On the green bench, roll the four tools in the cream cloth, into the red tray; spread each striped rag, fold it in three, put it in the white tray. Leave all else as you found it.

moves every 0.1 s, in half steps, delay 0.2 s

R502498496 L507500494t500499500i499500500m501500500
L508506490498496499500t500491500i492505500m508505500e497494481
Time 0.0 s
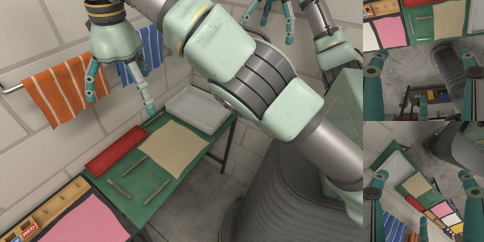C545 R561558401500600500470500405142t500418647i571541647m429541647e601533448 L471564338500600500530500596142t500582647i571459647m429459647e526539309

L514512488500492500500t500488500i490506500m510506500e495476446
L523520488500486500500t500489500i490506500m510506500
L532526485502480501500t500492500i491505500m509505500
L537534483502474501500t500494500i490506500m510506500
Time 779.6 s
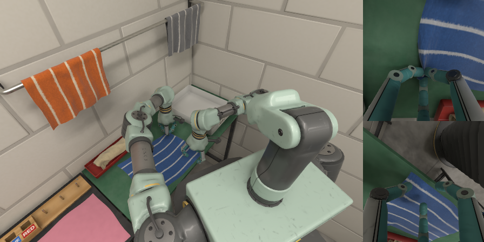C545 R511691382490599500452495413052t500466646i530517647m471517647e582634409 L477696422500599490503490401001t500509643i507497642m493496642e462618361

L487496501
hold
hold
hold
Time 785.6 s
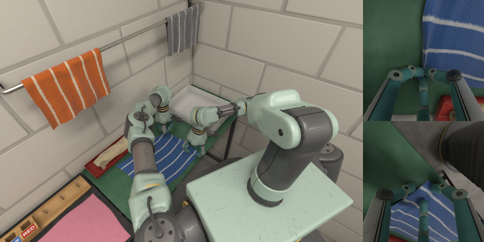C545 R511696392489599500463496407034t500474647i520512646m479512646e586639408 L474696423500599490503490401001t500509643i507497642m493496642e463620361

Rt500512495i485491492m515492492
Rt500491505i511506506m489506506
Rt500489507i512508508m488508508
R499498497t500490505
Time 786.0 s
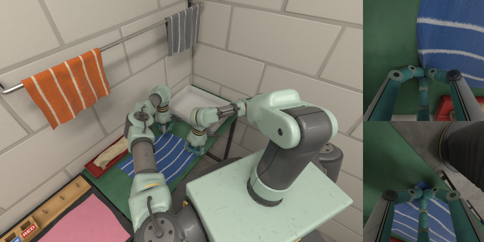C545 R511697392489599500463496407000t500490640i506503639m494502639e586639408 L474696423500599490503490401001t500509643i507497642m493496642e463619361

R499500497t500497502i501501502m499501502
R499502497t500502499i495497498m507496497
Rt500506498i490495496m513493494
R499502497t500510496i486492493m516491491
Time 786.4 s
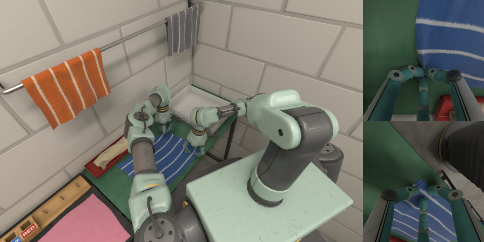C545 R511697391489599500463496407017t500483645i513507645m485509646e586639408 L474696423500599490503490401001t500509643i507497642m493496642e463619361

R498502495t500514493i482490488m519489487
Rt500512494i485492490m514492490
Rt500507497i489495494m511495494
Rt500493504i505504505m495504505
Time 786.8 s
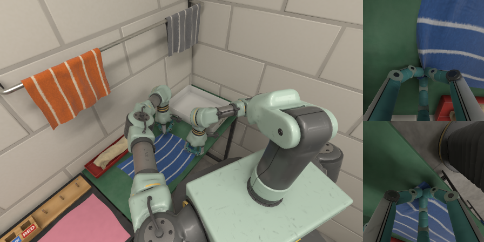C545 R511697391489599500463496407000t500491642i506502641m495502641e586640408 L474696423500599490503490401001t500509643i507497642m493496642e463619361

Rt500492505i508506505m492506506
Rt500491505
Rt500491505i507505503
Rt500490505i506505503m497502501
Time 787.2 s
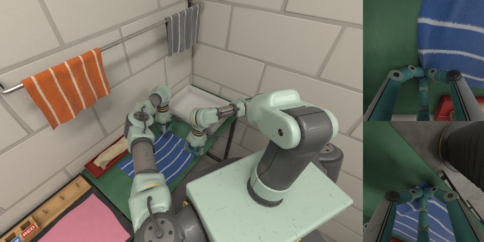C545 R511697391489599500463496407006t500489644i509504644m490506645e585639408 L474696423500599490503490401001t500509643i507497642m493496642e463619361

R501498498i506505503
Rt500490504i506505503
Rt500490504i506504503
Rt500491503
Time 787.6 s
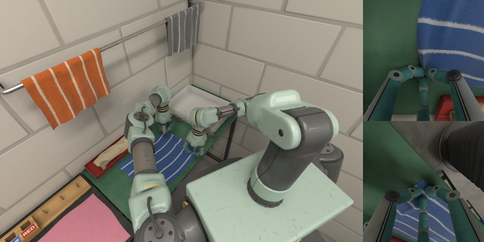C545 R511696391489599500463496407014t500486646i513507646m486508647e585639408 L474696423500599490503490401001t500509643i507497642m493496642e463620361

hold
Rt500503501i497499501m505497500
R500504500t500505500i496498500
Rt500506500i495498500
Rt500506500i495497500m505497500
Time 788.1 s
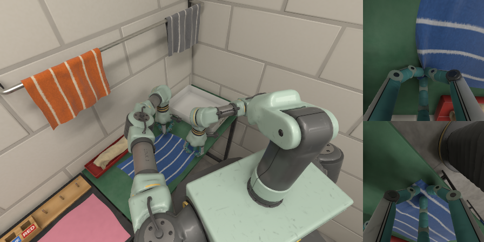C545 R511696391489599501463496407011t500486647i512507647m488507647e585639408 L474696423500599490503490401001t500509643i507497642m493496642e463620361

R500504496t500505500i496498500m505497500
Rt500505500i496498500m505497499
Rt500505500i496497500m506497499
Rt500505500m506497499
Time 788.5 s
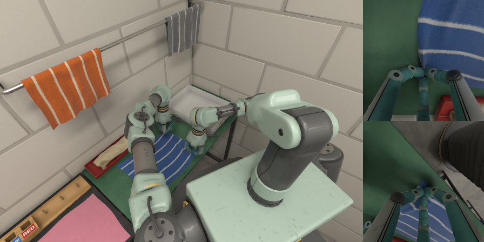C545 R511696391489599501463496407000t500493647i507504646m493504647e585639408 L474696423500599490503490401001t500509643i507497642m493496642e463620361

Rt500505500i496497500m506496499
Rt500506499i494496499m507495498
hold
Rt500513493i486491491m517489489
